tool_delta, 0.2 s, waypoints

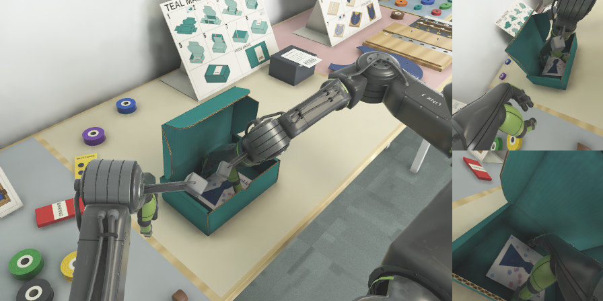R 1 652 642, -1 100 1, -71 -2 70, 96, tips 14 -15 122, 23 103 125, 7 107 125, -10 43 56, -22 42 51. L -129 541 441, 1 100 -1, 11 -1 -99, 21, tips 15 -29 124, 24 -65 126, 6 -65 125, -10 -40 66, -21 -40 59. Base. Camera 669, 1 65 76, 100 -2 0

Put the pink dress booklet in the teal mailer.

R500500484500500500500t501501501i500502499m500500500r500498503l500500502 L500500500500500500501t500500500i500499500m500500500r500499499l500500500 B500500500
